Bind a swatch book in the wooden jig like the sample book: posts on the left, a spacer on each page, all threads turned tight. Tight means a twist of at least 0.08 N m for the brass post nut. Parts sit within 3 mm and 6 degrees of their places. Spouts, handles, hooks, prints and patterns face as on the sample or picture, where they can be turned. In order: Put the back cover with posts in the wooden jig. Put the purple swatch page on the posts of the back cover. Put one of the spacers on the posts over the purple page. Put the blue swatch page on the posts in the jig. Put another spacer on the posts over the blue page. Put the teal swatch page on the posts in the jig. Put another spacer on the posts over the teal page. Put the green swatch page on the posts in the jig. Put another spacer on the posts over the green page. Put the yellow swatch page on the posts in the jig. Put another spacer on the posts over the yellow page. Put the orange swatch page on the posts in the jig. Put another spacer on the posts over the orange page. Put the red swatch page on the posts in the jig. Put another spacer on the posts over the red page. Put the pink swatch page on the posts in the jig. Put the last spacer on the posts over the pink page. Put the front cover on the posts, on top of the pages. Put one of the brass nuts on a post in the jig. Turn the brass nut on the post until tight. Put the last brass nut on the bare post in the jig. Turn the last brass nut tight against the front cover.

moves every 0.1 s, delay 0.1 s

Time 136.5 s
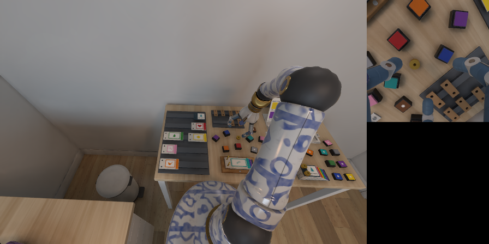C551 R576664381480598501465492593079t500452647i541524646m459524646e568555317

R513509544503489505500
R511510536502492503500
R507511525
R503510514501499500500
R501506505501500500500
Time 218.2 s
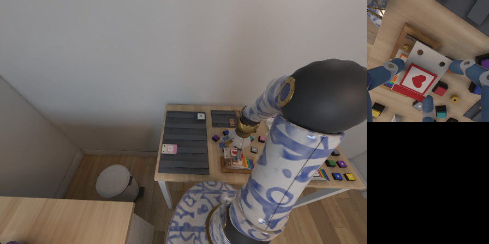C551 R562662339499600501504499600068t500455647i535521647m465521647e549534291

R506510490
R502510497
R501506499499501499500
R500502500
R500500500500500500500
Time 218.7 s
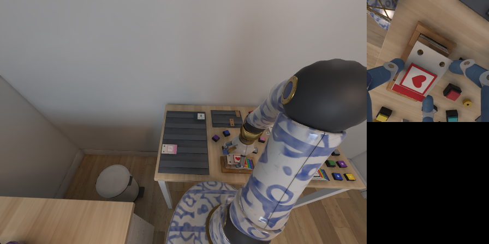C551 R563666336500600500505500600068t500455647i535521647m465521647e550535293

hold
hold
R499501501500499500500
R499503501
R500504501
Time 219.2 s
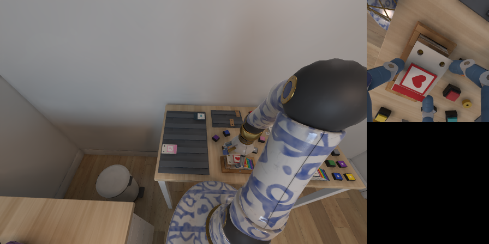C551 R563666336500600500504500600068t500455647i535521647m465521647e551535293

R500505500
R500506500
R500508500
R500508500
R501507500
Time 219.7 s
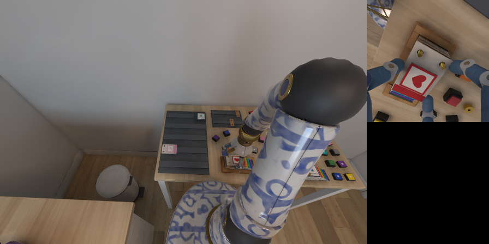C551 R563670336500600500504500600068t500455647i535521647m465521647e552537297

R500504500
hold
R500500500
hold
Rt500506499i499495499m501496499
Rt500502500i500498500m500499500
Rt500499500i501500500m499500500
Rt500499500i501501500m499501500
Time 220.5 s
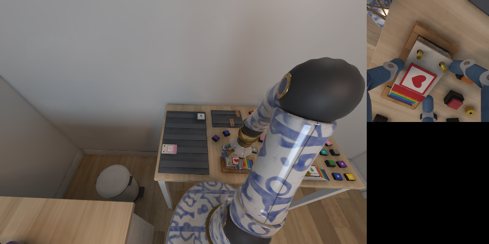C551 R563671336500600500504500600070t500454647i535521647m464521647e552537298

Rt500499500i502501500m498501500
Rt500498500i503501500m497501500
Rt500496500i504502500m496502500
Rt500497500
Rt500500499i503502500m497502500
Rt500502500
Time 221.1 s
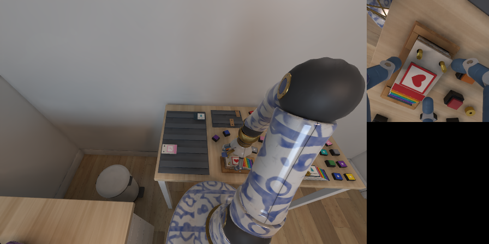C551 R563671336500600500504500600079t500450647i540524647m460524647e552537298

R500499500t500502500
R500493500i501500500
R500485500
R500478500
R500475502
R501481510500498501500
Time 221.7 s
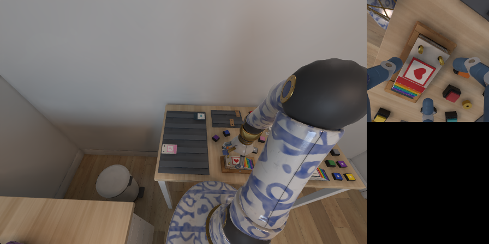C551 R563664336500600500504500600079t500452647i541524647m459524647e550534290

R503489520500496502500
R505498534501492504500
R506504544502488505500
R507506551502487506500
R507506554503486507500
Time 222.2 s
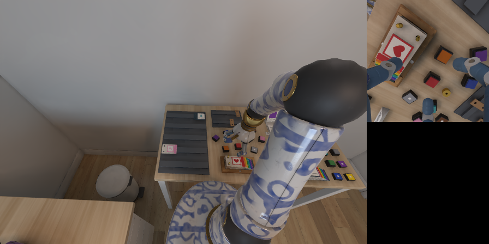C551 R565661353493600501489499599079t500452647i541524647m459524647e556539301

R507507554503485507500
R507507555503485507500
R507507555503486507500
R506508554503486507500
R506510548503489506500
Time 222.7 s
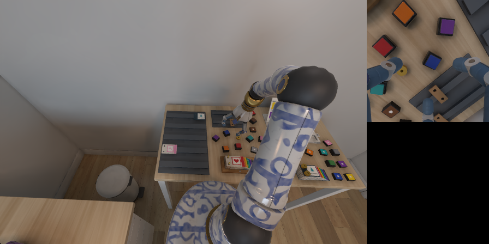C551 R568664383479598500463492593079t500452647i541524647m459524647e568557320

R505511540503492504500
R503512527
R501511514
R500507505501500500500
hold
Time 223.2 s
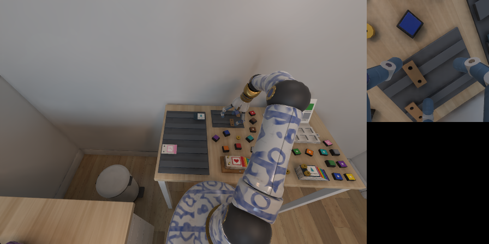C551 R570670399474597500455488588079t500452647i541524647m459524647e571570329

hold
hold
R500506500500501500500t500501500m500499500
R500513499501502500500t500504499i495497499m505497499
R500515499t500502500i498499500m502499500
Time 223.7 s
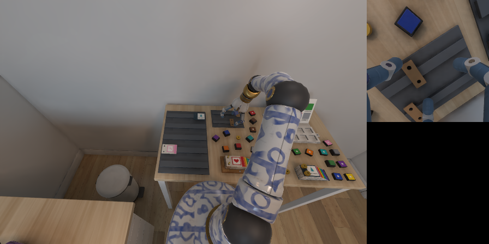C551 R570672399474597501456487589079t500452647i541524647m459524647e571571329

R500513499500501500500t500502500i498499500m502499500
R500510500t500506499i494496499m506496499
R500508500t500501500i498499500m502499500
Rt500505499i494496499m506496499
Rt500499501i502501501m498501501
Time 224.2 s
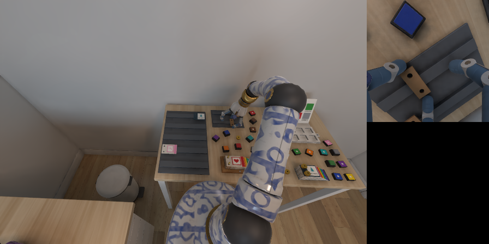C551 R570678399474597502457487589067t500457646i536521646m465521646e572573331

Rm497502501
hold
Rt500499500i502501500
Rm498501500
Rm498501500
Rt500505500i496498500m504498500
R500501500m504497500
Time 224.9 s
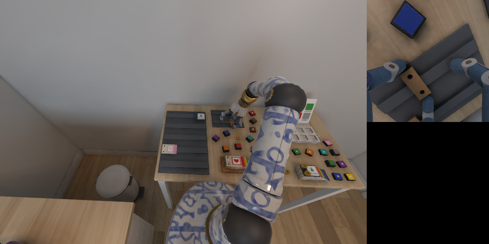C551 R570678399474597502457487589070t500457647i538522646m463522647e572573331

Rt500505500i496498500m504497500
R500501500t500505500i496498500m504497500
Rt500501500i496497500m500499500
Rt500501500i499499500m501499500
Rt500505499i496498499m505496499
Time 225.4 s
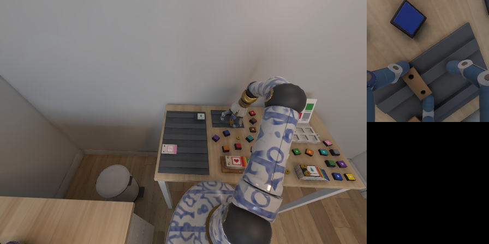C551 R570678399474597502457487589060t500462647i532518647m467520647e572573331

Ri496498499
Rt500506499i495497499m506495499
Rm506494499
hold
hold
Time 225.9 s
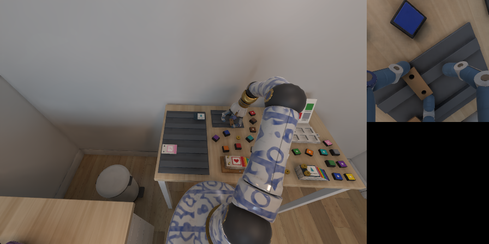C551 R570678399474597502457487589054t500463647i527515646m468521646e572573331

hold
hold
R500494500
R500487499
R499480497m504493499
R498477492
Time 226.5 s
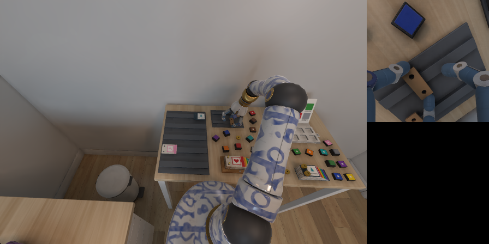C551 R570675398474597502457487589054t500463647i526515646m468521647e571570329

R495478481
R492481471
R489486461
R487490454
R486491452
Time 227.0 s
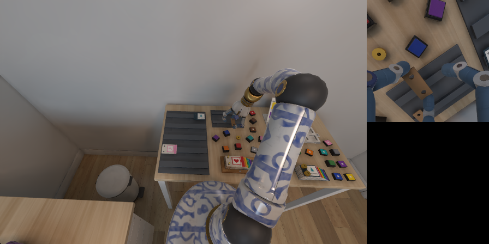C551 R566665383474597502457486589054t500463647i526515646m468520647e569553316

R486491452
R486492452
R486493451499501501500
R486495451
R486496451
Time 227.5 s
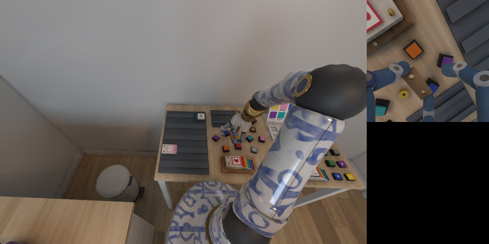C551 R558660357474597503458486590054t500463647i526515646m468520647e563539298

R486498455
R488500459
R491503468
R493507478
R496510489
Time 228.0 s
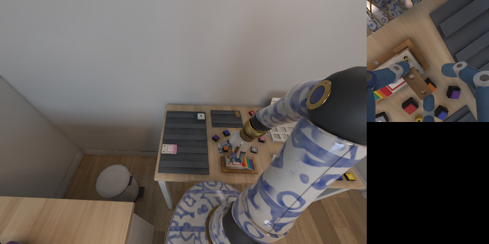C551 R552661335474597503458486590054t500463647i526515646m468520647e557534287

R499510497
R500506500
R500502500
Rm504492499
hold
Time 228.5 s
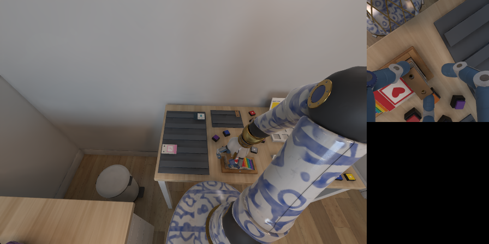C551 R551664333474597502457487590054t500463647i526515646m468520647e559535289

hold
R501502500
R501504500
R501505500
R500506500
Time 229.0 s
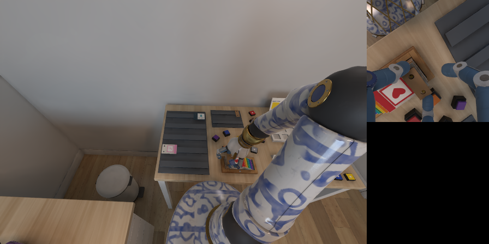C551 R552665333474597502457487590055t500463647i526515646m467519647e560536290

R500508500
R500509500
R500506500
Rm506494498
hold
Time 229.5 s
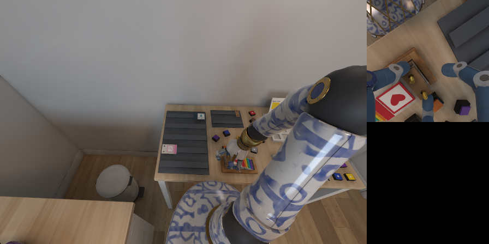C551 R552669333474597502457487590055t500463647i526515646m467519647e562537293

hold
Rt500503499m503497499
Rt500501500m499500500
Rt500499500i501501500
Rt500498500i502501500m498500500
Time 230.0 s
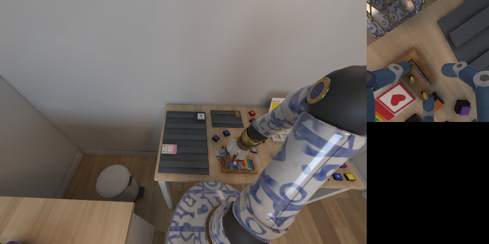C551 R552669333474597502458487590056t500462647i526515646m466521647e562537293

Rt500497500i503502500m498500500
Rt500497500i503502500m497501500
Rt500493500i510506501m493503500
Rt500492500i512507501m493504500
Rm495502500
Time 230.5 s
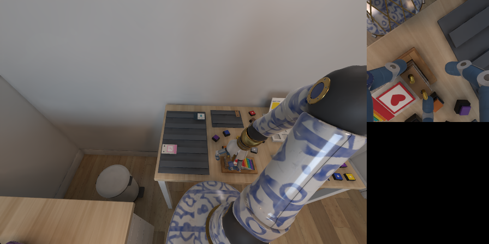C551 R552669333474597502458487590072t500455647i536521646m460523647e562537293

Rm498501500
hold
hold
R500496500i501501500
R500490500
R500484500
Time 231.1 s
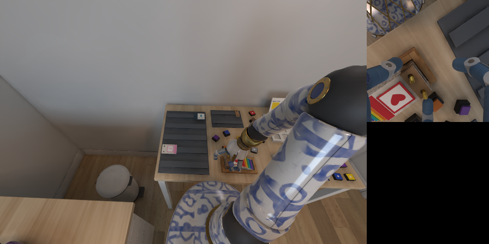C551 R552668333474597502458487590079t500452647i541524647m458524647e560536291

R499479500
R493481502499501499500
R485488505499502499500
R474496509499504498500
R463502512499508496500
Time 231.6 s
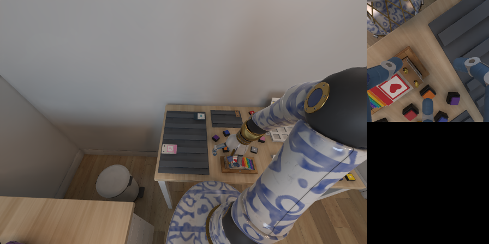C551 R548660334475597502459488590080t500452647i541524647m458524647e554533286

R455505515499510495500
R452506516498510495500
R451507517498511495500
R450507517499512495500
R449506517499511495500
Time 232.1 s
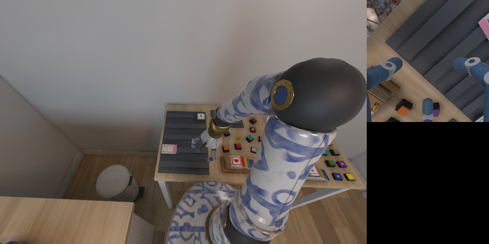C551 R524662342485599502475495597080t500452647i541524647m458524647e545535294

R449506517499511495500
R450507516499511495500
R451507516499511495500
R455507515499510496500
R461508513500508497500
